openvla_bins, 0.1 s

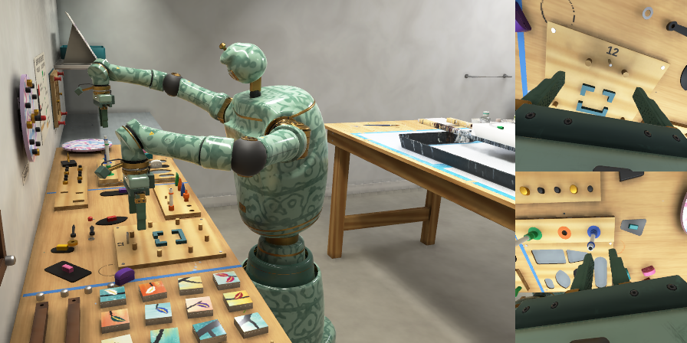R -613 -191 1906, -2 96 29, -51 -26 82, 25. L -310 117 1231, -3 96 28, -40 -27 88, 110. Base. Camera 557, 3 -96 -28

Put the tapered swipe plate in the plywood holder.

124 130 138 130 99 119 59 128 128 128 128 128 128 255 128 128 128
